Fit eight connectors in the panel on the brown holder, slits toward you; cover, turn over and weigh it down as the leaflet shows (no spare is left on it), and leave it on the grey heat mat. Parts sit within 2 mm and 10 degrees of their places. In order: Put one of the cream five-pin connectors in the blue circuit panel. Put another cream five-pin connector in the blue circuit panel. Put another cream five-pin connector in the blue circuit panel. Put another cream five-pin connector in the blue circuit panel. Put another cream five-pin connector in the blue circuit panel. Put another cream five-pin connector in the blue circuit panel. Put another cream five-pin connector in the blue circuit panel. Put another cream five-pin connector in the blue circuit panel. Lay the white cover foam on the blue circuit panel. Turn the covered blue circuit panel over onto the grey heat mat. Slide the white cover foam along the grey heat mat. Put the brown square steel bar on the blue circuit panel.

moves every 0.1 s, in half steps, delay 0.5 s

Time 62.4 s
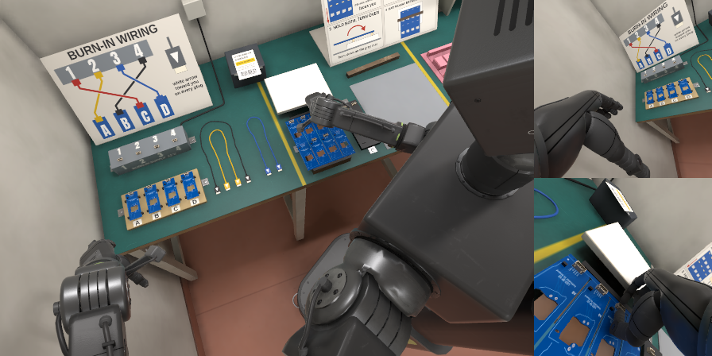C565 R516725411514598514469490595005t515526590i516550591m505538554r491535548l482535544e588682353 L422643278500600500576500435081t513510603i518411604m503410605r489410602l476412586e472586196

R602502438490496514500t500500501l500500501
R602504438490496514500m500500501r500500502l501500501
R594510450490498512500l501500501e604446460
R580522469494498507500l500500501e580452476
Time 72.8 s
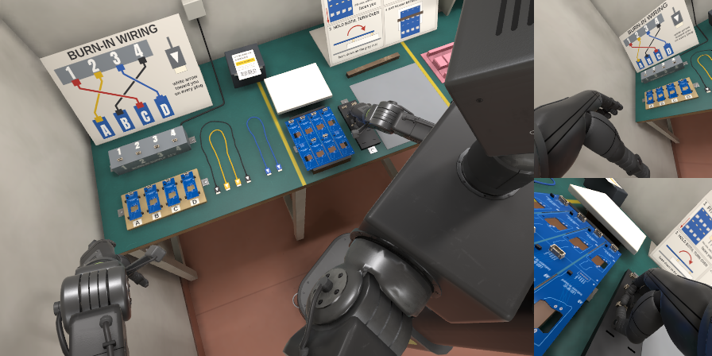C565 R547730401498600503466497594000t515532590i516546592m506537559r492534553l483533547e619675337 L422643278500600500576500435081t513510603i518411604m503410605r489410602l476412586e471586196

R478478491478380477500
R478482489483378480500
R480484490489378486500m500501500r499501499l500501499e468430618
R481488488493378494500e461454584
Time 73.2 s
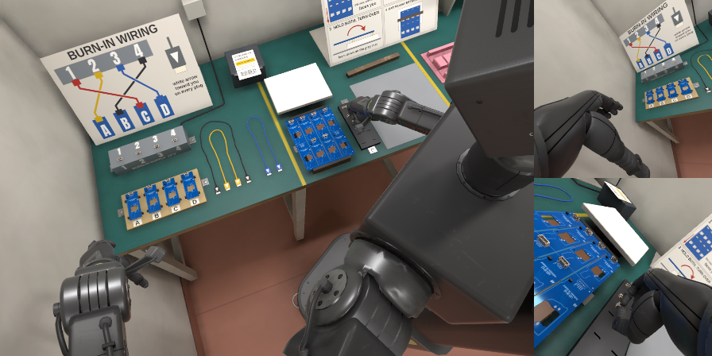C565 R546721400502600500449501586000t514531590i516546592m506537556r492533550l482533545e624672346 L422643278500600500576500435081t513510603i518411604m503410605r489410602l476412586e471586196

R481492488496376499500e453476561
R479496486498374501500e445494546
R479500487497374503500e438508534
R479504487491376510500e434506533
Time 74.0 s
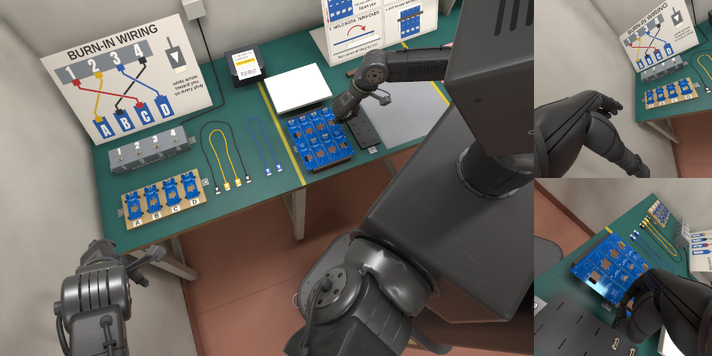C565 R539716397520598509410522462000t514531590i516546592m506537554r491535548l482535544e620651388 L422643278500600500576500435081t513510603i518411604m503410605r489410602l476412586e472586196

R488514499469392526500e398468543
R490524499475418520500e405472533
R492536500486448513500e424484517
R496534499494476505500e453498505
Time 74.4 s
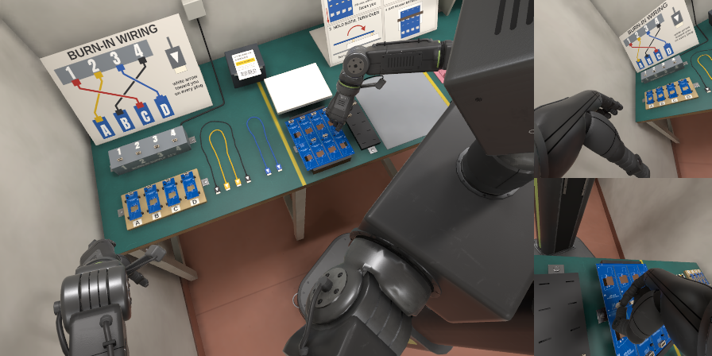C565 R535717395504599511459512410000t514531590i516546592m506537554r491535548l482535544e608650395 L422643278500600500576500435081t513510603i518411604m503410605r489410602l476412586e472586196

hold
hold
R502500501
hold
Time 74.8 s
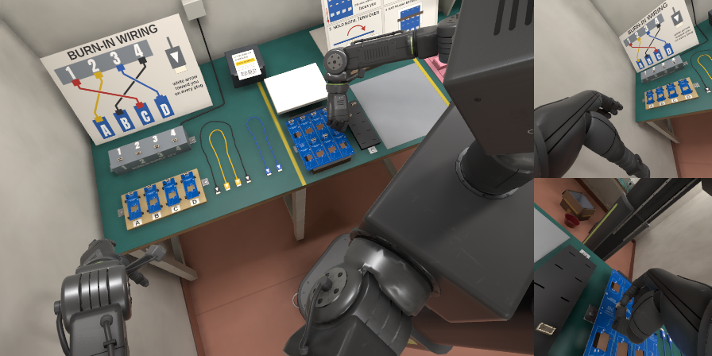C565 R532720393487599490520492402000t514531590i516546592m506537554r491535548l482535544e593645402 L422643278500600500576500435081t513510603i518411604m503410605r489410602l476412586e472586196

hold
hold
R503502497
R504504495e496496501
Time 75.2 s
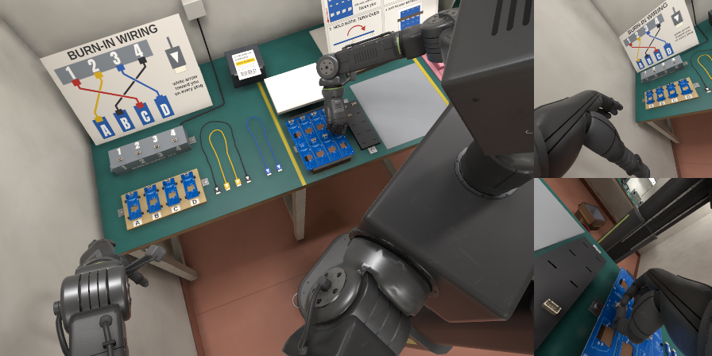C565 R531725393487598486531490405000t514531590i516546592m506537554r491535548l482535544e587645403 L422643278500600500576500435081t513510603i518411604m503410605r489410602l476412586e472586196

R504504495e495492503
Re493490504
R503500497
R503500497e496492505
Re496492505
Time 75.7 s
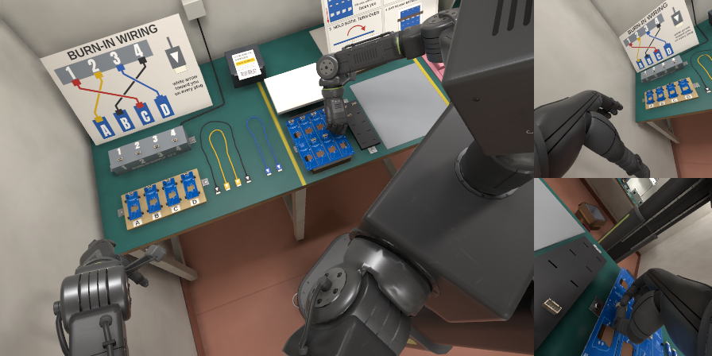C565 R531725393487598486530491405000t514531590i516546592m506537554r491535548l482535544e587645403 L422643278500600500576500435081t513510603i518411604m503410605r489410602l476412586e472586196

R502500499
R504500499e494490505
R504500501e494490505
R506500502e492488506
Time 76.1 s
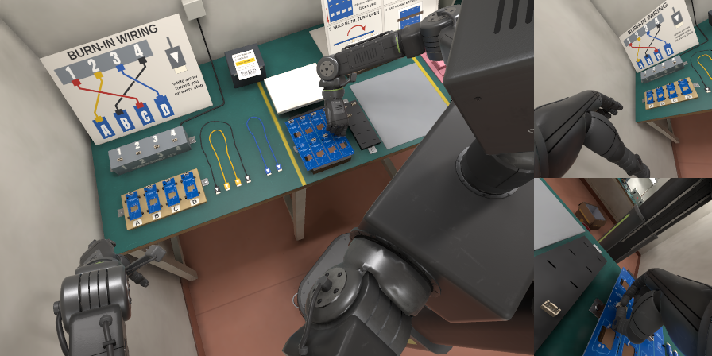C565 R531725392487598486530491405000t514531590i516546592m506537554r491535548l482535544e586644404 L422643278500600500576500435081t513510603i518411604m503410605r489410602l476412586e472586196

R506500502e494492505
R504500501
R502502501
hold
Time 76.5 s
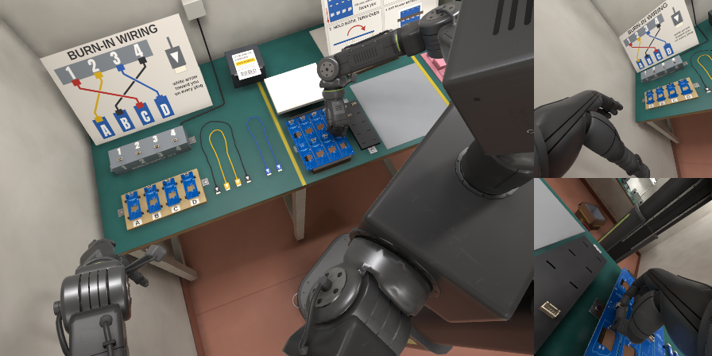C565 R532726392487598486530491405000t514531590i516546592m506537554r491535548l482535544e586642404 L422643278500600500576500435081t513510603i518411604m503410605r489410602l476412586e472586196

hold
hold
Rt501503499
Rt500501500i500499500
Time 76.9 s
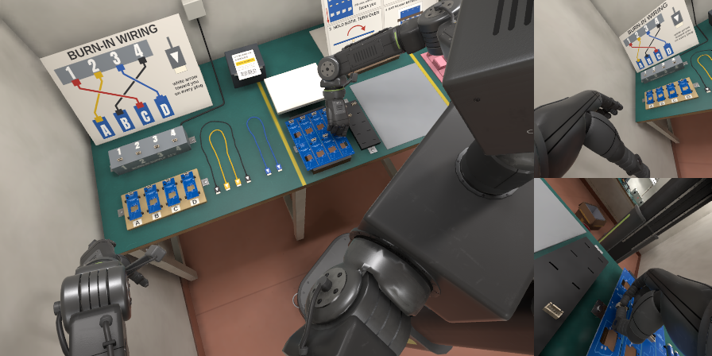C565 R532726393487598486530491405000t514531590i516546592m506537554r491535548l482535544e585641405 L422643278500600500576500435081t513510603i518411604m503410605r489410602l476412586e472586196

Rt500499500i500501500
Rt500498500
Rt500498500i500502500
Rt500497500i500503500
hold
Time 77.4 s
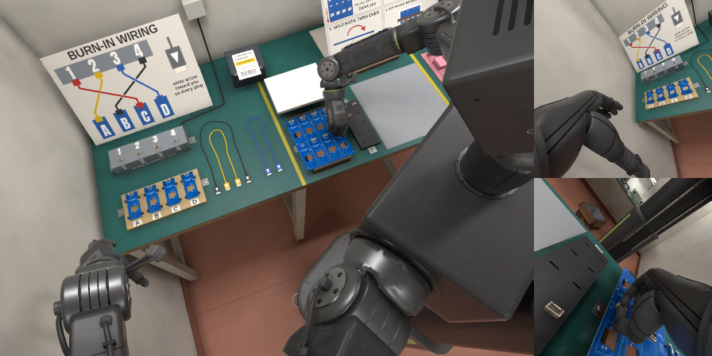C565 R532726393487598486530491405000t514531590i516546592m506537554r491535548l482535544e585641405 L422643278500600500576500435081t513510603i518411604m503410605r489410602l476412586e472586196

Ri499503500m500499503r500499503l500500502
Rm500500505r500499504l500500503
Rm500500505r500499503l500499502
R502498499m500500505r500500502l500499502
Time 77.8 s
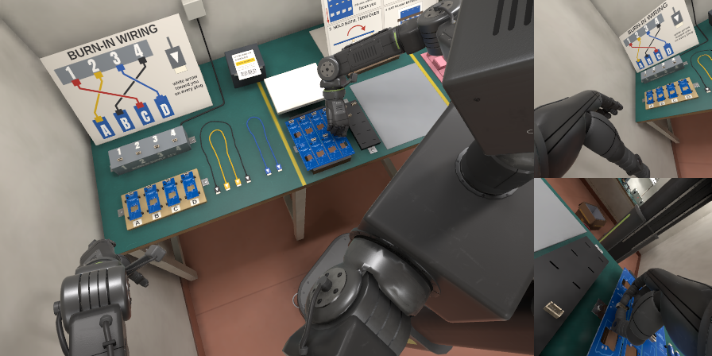C565 R532726393487598486530491405001t514529590i516548592m506538554r491535548l482535544e585641405 L422643278500600500576500435081t513510603i518411604m503410605r489410602l476412586e472586196

R502484499m500500502r500500502l501498503
R502468501502504499500m500500502e512476510
R506460502510528493500r500500502e531462515
R509462505523556486500r500500502l500500501
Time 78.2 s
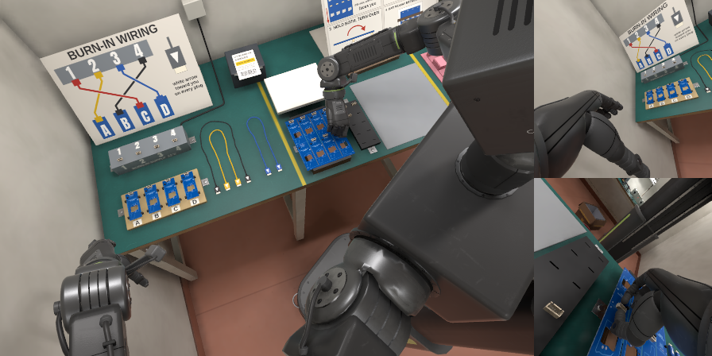C565 R532726393487598486530491405005t514527590i515551592m506537558r491534551l482535546e585641405 L422643278500600500576500435081t513510603i518411604m503410605r489410602l476412586e472586196

R513470506531584480500
R512478508538600478500
R512484510540608476500
R512486510538610476500
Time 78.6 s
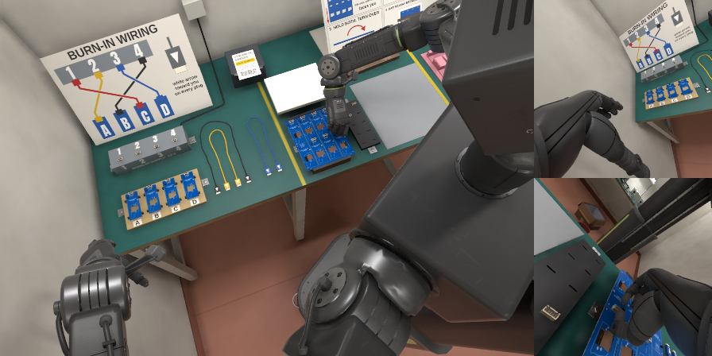C565 R532723393487598487529491405005t514527590i515552592m506537561r491534554l482532549e586640406 L422643278500600500576500435081t513510603i518411604m503410605r489410602l476412586e472586196

R513488512529612479500
R513490514517616484500e534474499
R515492519509618492500
R519496522503620497500
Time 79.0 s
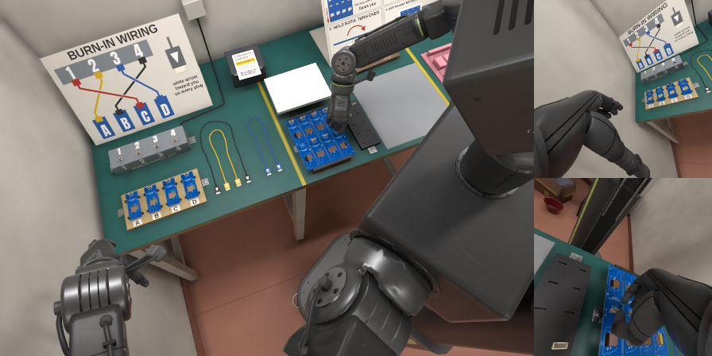C565 R534718395499599511480510402005t514527590i515552592m506537562r491534555l482532550e596632408 L422643278500600500576500435081t513510603i518411604m503410605r489410602l476412586e472586196

R519498522500620500500
R519502520499620502500
R517504520504620507500
R517508520510618515500
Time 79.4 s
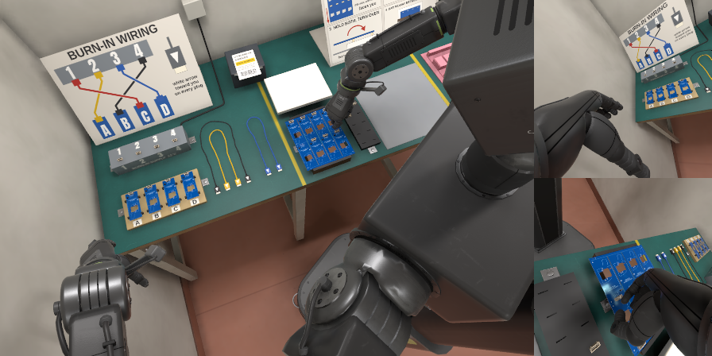C565 R537716398523595519427530439005t514527590i515552592m506537562r491534555l482533550e603627408 L422643278500600500576500435081t513510603i518411604m503410605r489410602l476412586e472586196

R516510517518616524500
R515514513525614530500
R514516510528614533500
R512518508530608534500
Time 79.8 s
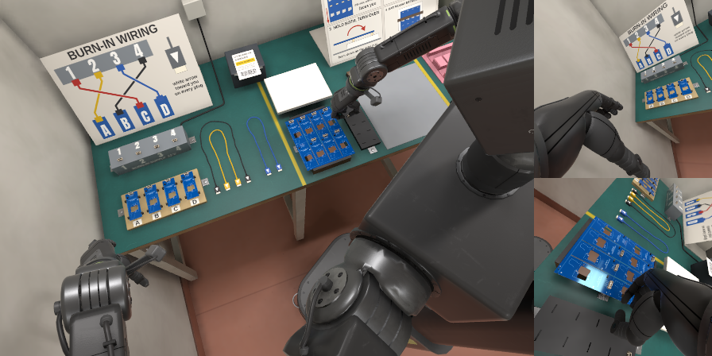C565 R540716401531595499405531502005t514527590i515552592m506537562r491534555l482533550e610625406 L422643278500600500576500435081t513510603i518411604m503410605r489410602l476412586e472586196

R519526512524584526500e487548486
R526534512516556517500
R524528509
R515516505503512503500
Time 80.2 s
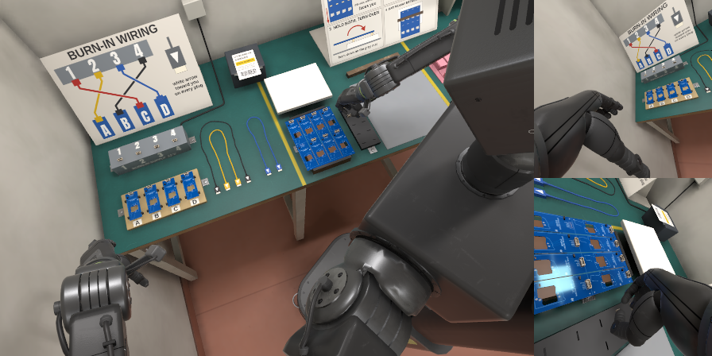C565 R543719404515599493426516565005t514527590i515552592m506537562r491534555l482533550e615628403 L422643278500600500576500435081t513510603i518411604m503410605r489410602l476412586e472586196

hold
hold
hold
R495510511
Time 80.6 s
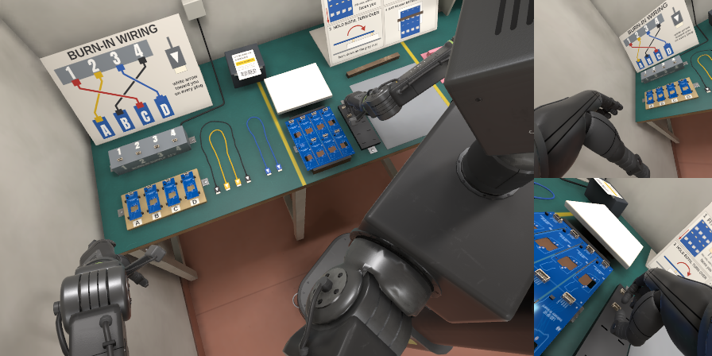C565 R545723406499600502463498593005t514527590i515552592m506537562r491534555l482533550e614636401 L422643278500600500576500435081t513510603i518411604m503410605r489410602l476412586e472586196

R488520519502500499500
R488530519
R495530511
R499522504
hold
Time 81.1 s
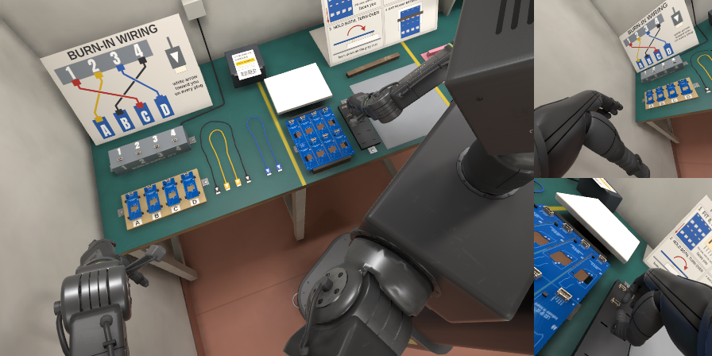C565 R546724406499600503466497594005t514527590i515552592m506537562r491534555l482533550e614637400 L422643278500600500576500435081t513510603i518411604m503410605r489410602l476412586e472586196

hold
Rt500502500i500497500
Rt501504500i501495500
hold
